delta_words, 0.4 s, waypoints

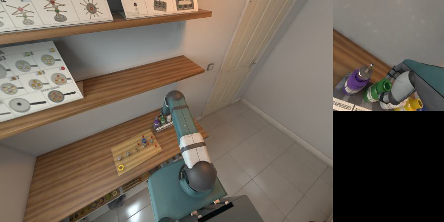R -41 913 702, 0 100 0, -24 0 97, 38, tips 15 21 125, 21 73 125, 4 74 125. Base. Camera 1059, 0 76 65, 100 0 0

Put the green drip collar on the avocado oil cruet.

R down 12 tipaway 0 close 14t500512498i499491498m500495499 B500500500
